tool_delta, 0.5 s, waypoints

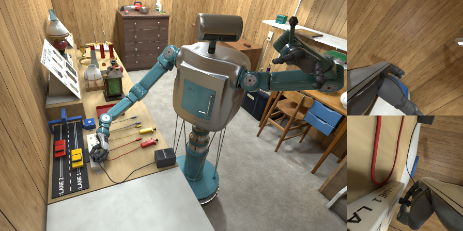R -346 823 699, -55 48 -68, 74 -7 -66, 6, tips 17 32 106, 18 62 107, 6 44 66. L 347 213 522, -71 7 -71, -71 -14 69, 96, tips 15 12 123, 21 -106 124, 4 -106 125. Base. Camera 871, 4 59 80, 100 -7 0

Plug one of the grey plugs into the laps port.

R504497484t500500500i500501500m500499508 L500500500 B500500500
